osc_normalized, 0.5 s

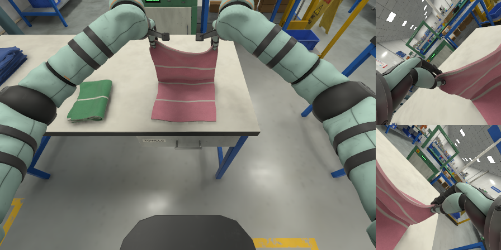R 705 -93 1005, 28 0 -96, 96 0 28, 0, tips 11 32 106, 19 42 106, 4 43 106. L 708 120 1006, 29 0 -96, -96 0 -29, 0, tips 14 -37 104, 20 -48 106, 4 -42 104. Base. Head 0 46. Camera 168 0 1306, 55 0 -83, 0 -100 0

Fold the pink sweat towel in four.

[-0.334, 0.004, -0.129, 0.000, -0.117, 0.001, 1.00, 0.000, 0.000, 0.000, 0.000, 0.000, 0.000, 0.000, 0.000, 0.000, -0.322, 0.000, -0.133, 0.000, -0.114, 0.001, 1.00, 0.000, 0.000, 0.000, 0.000, 0.000, 0.000, 0.000, 0.000, 0.000, 0.000, 0.000, 0.000, 0.000, 0.000]
